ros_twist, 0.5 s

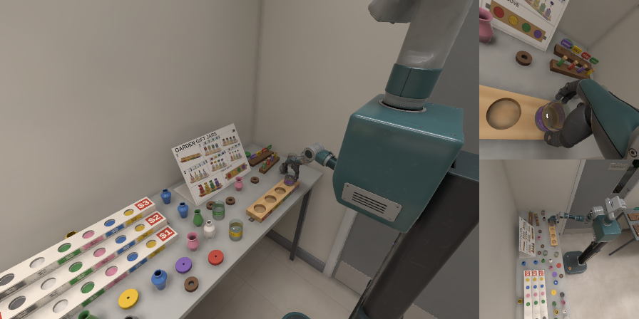R 433 -394 79, -1 2 -100, 94 -35 -2, 63, tips 15 7 124, 24 86 126, 6 86 126, -10 41 62, -22 39 58. Base. Camera 9 539 780, 54 -65 -53, -76 -65 3

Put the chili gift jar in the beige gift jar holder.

twist: {linear: {x: -0.033, y: -0.051, z: 0.086}, angular: {x: -0.02, y: 0.00, z: -0.04}}
gripper: {position: 0.062}
thumb: {thumb_x: 0.000, thumb_y: 0.000, thumb_z: 0.000}
index: {index_x: 0.000, index_y: 0.000, index_z: 0.000}
middle: {middle_x: 0.002, middle_y: 0.000, middle_z: 0.000}
ring: {ring_x: 0.000, ring_y: 0.000, ring_z: 0.007}
little: {little_x: 0.002, little_y: 0.000, little_z: 0.004}
cmd_vel: {linear: {x: 0.000, y: 0.000}, angular: {z: 0.000}}
